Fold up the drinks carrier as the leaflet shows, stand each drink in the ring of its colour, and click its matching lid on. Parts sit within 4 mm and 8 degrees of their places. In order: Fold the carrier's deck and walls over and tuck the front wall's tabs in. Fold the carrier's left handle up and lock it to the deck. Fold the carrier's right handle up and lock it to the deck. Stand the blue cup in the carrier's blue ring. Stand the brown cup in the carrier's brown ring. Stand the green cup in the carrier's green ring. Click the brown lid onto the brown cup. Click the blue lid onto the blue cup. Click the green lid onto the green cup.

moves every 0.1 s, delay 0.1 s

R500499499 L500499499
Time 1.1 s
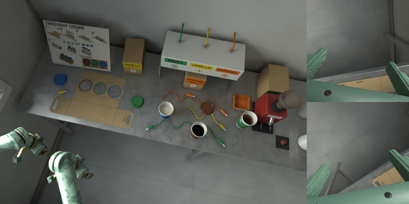C569 R420747267500600500421500562110e442693198 L364766292501600500421500562110e296727270

hold
B501500501
L500500500 B503500501
R500500500 B504500502
B505500502
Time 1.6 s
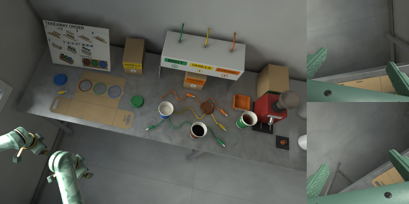C569 R420747268500600500421500562110e442693199 L364766293501600500421500562110e296727270

B506500503
B507499503
B509499504
B510500504
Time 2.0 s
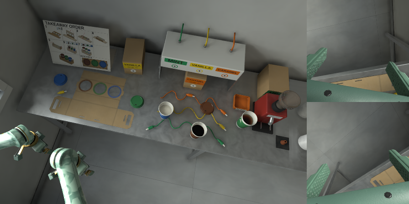C569 R421747270500600500421500561110e443693201 L364766295501600500421501561110e297727272

R500500500 B511500505
B512500505
B513499506
B514499506
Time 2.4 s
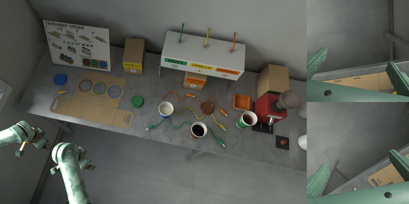C569 R422747276500600500420500560110e445693208 L365766300501600500420501560110e298727276

B515500507
B517500507
B518499508
B518499508
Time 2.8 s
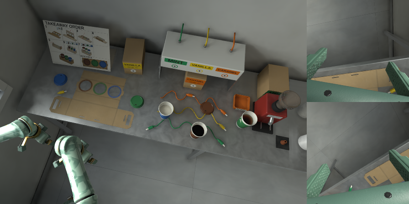C569 R423747282500600500419500558110e447693213 L365766305501600500419501558110e299727279

B519500508
B520500509
B521499510
B521499510
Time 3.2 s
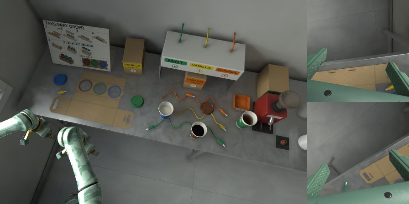C569 R424747292500600500417500556110e451693225 L366766313501600500417501556110e300727286

B522499510
B523499510
B524500510
B524500510
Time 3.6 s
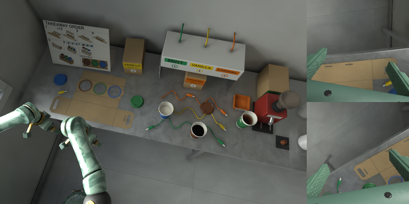C569 R425747301500600500415500553110e453693233 L367766321501600500416500554110e301727291

B524499511
B525499511
B525499511
B526499511
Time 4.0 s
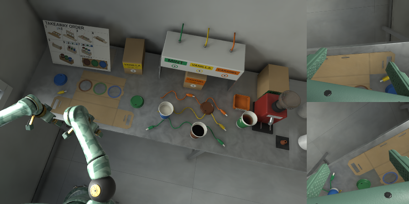C569 R426747314500600500414500550110e457693249 L367766331501600500414500550110e303727300

B526499512
B526500512
B526500512
B526499511
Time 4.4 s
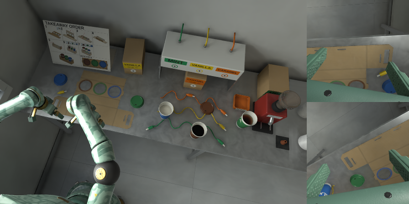C569 R426747326500600500412500547110e460693262 L367766341501600500412500547110e304727308

B526499511
B527499512
B527499512
B526499512
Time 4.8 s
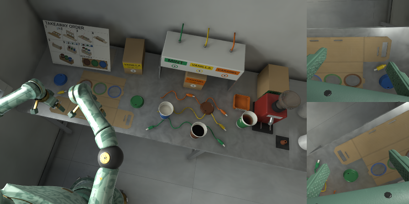C569 R427747338500600500410500544110e462693275 L366766351501600500410500544110e305727315

B525500511
B525500511
B525499511
B525499511
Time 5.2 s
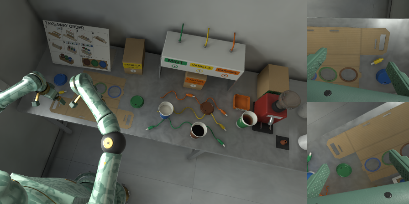C569 R426747348500600500409500541110e463693285 L365766359501600500409501542110e305727321

B525499511
B524499511
B523499511
B523500510
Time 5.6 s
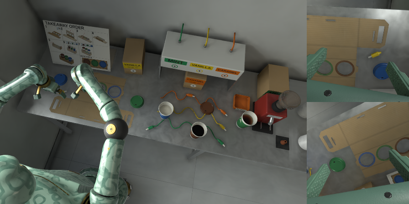C569 R425747360500600500408500538110e465693300 L364766369501600500408501538110e305727330

B522500509
B521499509
B521499509
B520499509
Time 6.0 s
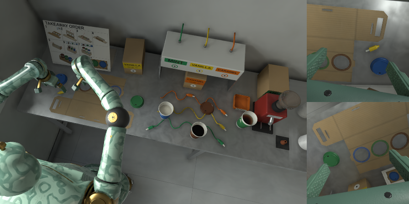C569 R425747370500600500407500536110e466693311 L363766378501600500407500536110e306727336

B519500509
B518500508
B517500507
L500499499 B516499507
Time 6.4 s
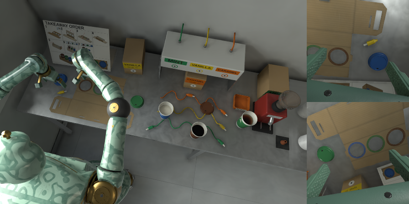C569 R423747378500600500406500533110e466693320 L362766384501600500406501533110e305727342

B515499507
B514499506
B513500506
B512500506
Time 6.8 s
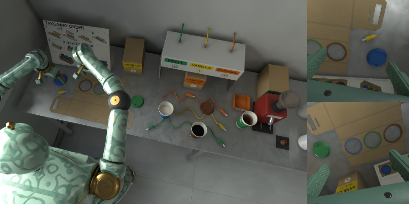C569 R423747384500600500405500532110e466693326 L361766389501600500405500532110e305727345

B511500505
B509499504
B508499503
B507500503
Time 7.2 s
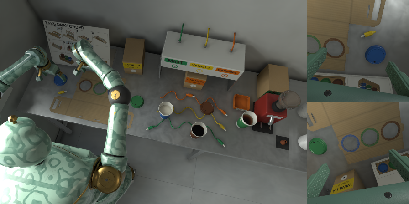C569 R422747389500600500405500530110e467693332 L361766393501600500405500530110e305727349

B506500503
B505500502
B504500501
hold
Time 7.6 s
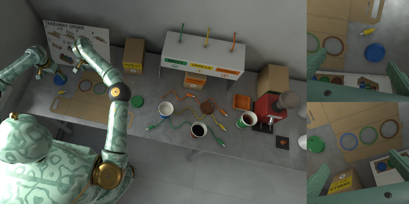C569 R422747392500600500404500530110e466693335 L360766395501600500405501530110e305727350

hold
hold
R504506495500512502460 L505504500500511500460
R509513492499526504500 L511509501500524500460
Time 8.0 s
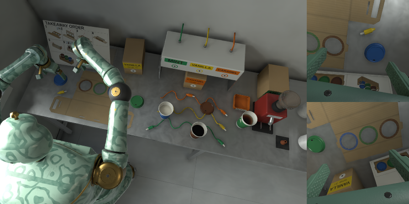C569 R422748391499600500407500536099e468693335 L361766395501600500406501535096e306728351

R514519490499537507500 L517513502500535500464
R515521488499543508500 L519515503500541500500e521521503
R516523486497546509500 L520517503500544500500e524524502
R516523485496547509500 L520517503501545500500e525523501
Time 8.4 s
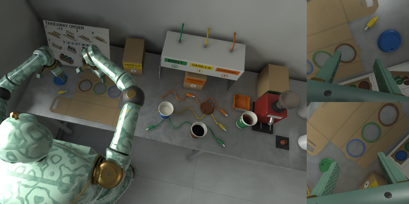C569 R427756387490600501437493577070e480699334 L367772397501600499434501575060e311734352

R516524486494548509500 L521517503501545500500e526522500
R516524486493548509500 L521517502500545501500e527522498
R516524486491547510500 L520517502500546501500e528521497
R516523486490546510500 L520516503500546500500e528520496
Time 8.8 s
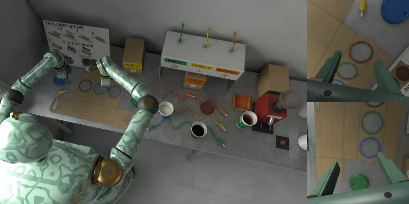C569 R435768380477597504511499599070e499714327 L377780398500600499504501600060e326745351

R516523486489546510500 L520516503501545500500
R516523486488546510500 L521517503501545500500
R516523486486545511500 L521517503500546500500
R516523487486542511500 L520517503500546500500
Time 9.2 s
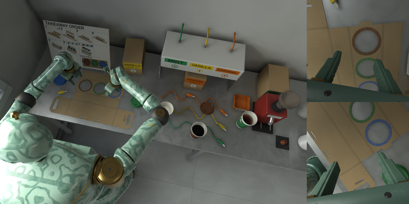C569 R441777375467594506564517575070e507723320 L385787400500600500558500581060e335751350

R513519489488536509500 L520517503501545500500
R510514491491528507500 L520516503501545500500
R505508495495516504500 L520516504500545500500
L519515504500543500500
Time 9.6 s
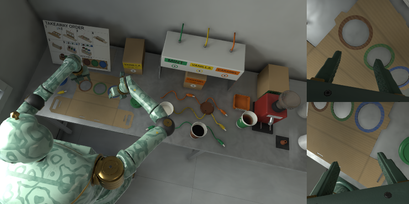C569 R447784371459591510587536532070e515733310 L395795401499600499598501519060e347753349

L516513503500536499500
L512509503501528499500
L506504502501516500500
R500499499 L502501500
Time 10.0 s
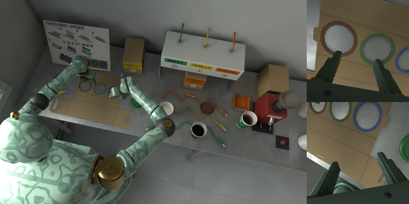C569 R447785371459591510588536532070e515733310 L400800403499600500598501478060e352752349

hold
hold
hold
hold
R497496498496510506490 L500517499
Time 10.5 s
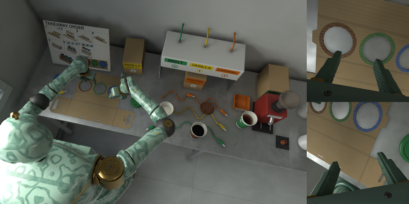C569 R447784371459591509588536532070e515733310 L400800403500600500597500478060e352752349

R495493497492521512500e504515487 L500534498
R496490498489530517500 L500538498
R498489501487535521500 L499532499
R499488502485537523500 L499525500
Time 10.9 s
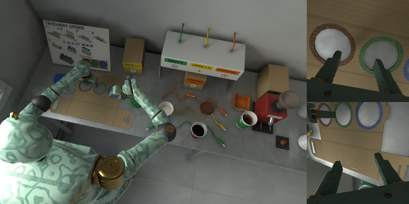C569 R445781371444581516581558490060e517740303 L400814402499600500598500478060e354755346

R500489503485535522500 L500517500
R500493501491522514500 L500508500
R500498500497508505500
hold
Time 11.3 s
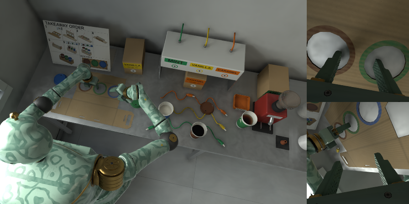C569 R445778371435572526558569457060e519745297 L400818402500600500597500478060e355755346

hold
R498494503491512512500 L499502499500500501488
R498488506483522522500 L499501499500500501460
R499491504486517517500 L499501499500500501460
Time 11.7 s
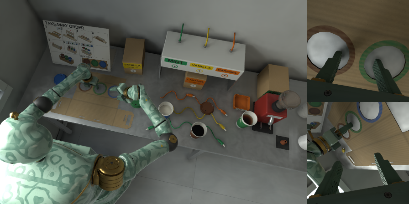C569 R445776372430566527545570444060e519746296 L401818402501600500597499477043e355755346

R499496501 L497501500501500501469
hold
R499499501499502502500 L497500500
R499497503491512512500 L498498500501500501500
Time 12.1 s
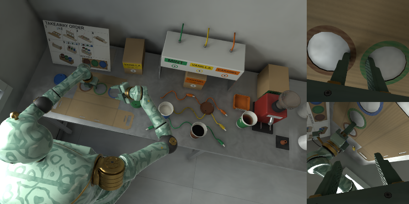C569 R445775373427561529531569434060e519749294 L401818402501600500597499477030e355755346

R498494506482522523500 L498494500502500500500
R497494509476524529500 L499489499505500499500
R497496512474522531500 L500486498507500499500
R495498514473519533500 L499483498508500499500
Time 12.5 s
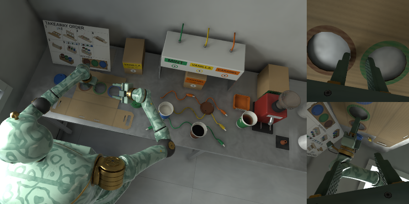C569 R444773376419545537488550414060e517755290 L400815402501600506598500478030e352757345

R495499515472516534500 L499480498509500498500
R495500516472514534500 L495477497510501497500
R496501517471513534500 L491475497511501497500
R495502519471509534500 L486475496512500497500e473510491
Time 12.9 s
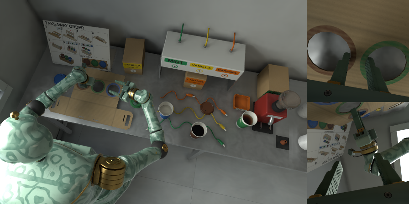C569 R441773384412517544454487412060e506767289 L398804401505597523597500477030e340762342

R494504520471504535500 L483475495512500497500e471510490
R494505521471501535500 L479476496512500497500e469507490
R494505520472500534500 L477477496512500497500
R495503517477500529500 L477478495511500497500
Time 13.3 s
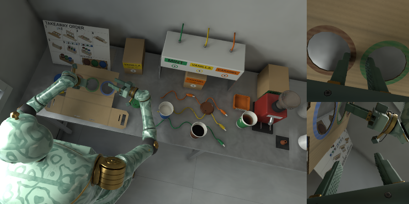C569 R439775393412491546472432432060e493771296 L389794399509591540597500478030e327765338

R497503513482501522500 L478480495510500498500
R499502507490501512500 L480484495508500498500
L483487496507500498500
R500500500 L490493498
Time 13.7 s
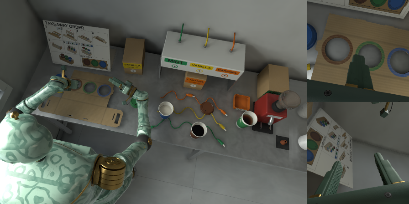C569 R438776397415481549488417446060e488772299 L381787397512585552597500478000e316765333

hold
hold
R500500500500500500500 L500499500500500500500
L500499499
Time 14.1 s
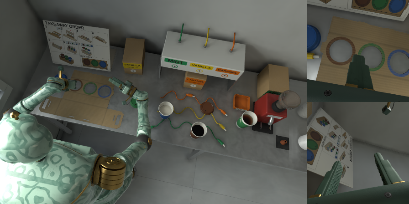C569 R438776397415481549488417446060e488772299 L380786397512584553597500478000e315765333

R500499499
hold
R503500497 L501505502495500501540
R507500491 L502517506486500504540
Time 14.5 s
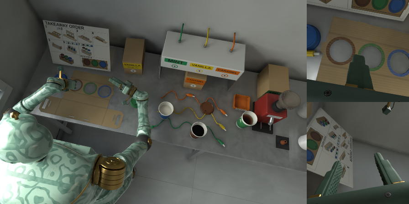C569 R438776396415481549488417446060e488772299 L380787397512586550597500478002e315765334

R509500488 L504527509477500506540
L506531510472499507527
R502499498 L506533510472499507500
L504536508476500506500
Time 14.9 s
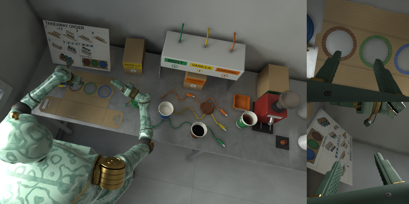C569 R441776393415481549487417446060e490773295 L382798401505598520598500478061e325761341

L502536505484500504500
L500533501493500502500
L499528500
L499521500
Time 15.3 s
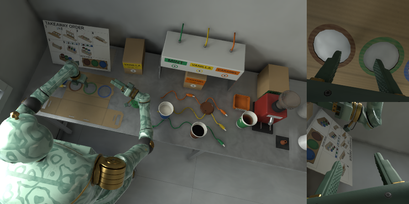C569 R441776393415481549488417446060e490773295 L383815403500600499597500477061e340758345

L499513500
L499506500
hold
hold
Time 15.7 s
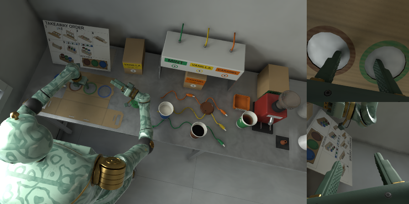C569 R441776393415481549488417446060e490773295 L383818403500600500597500477060e340759345

hold
L500501500500500500488
L500502499500500500460
L499502500500500500460
L498502500500499500490
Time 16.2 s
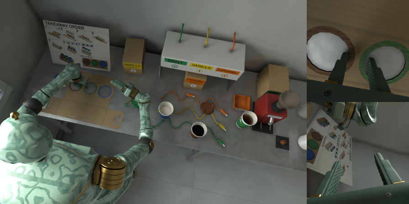C569 R441776393415481549488417446060e490773295 L384818403501600500597499477030e340759345

L498502500500499501490
L498501500500500500490
L499496500502500500500
L499489499505500499500
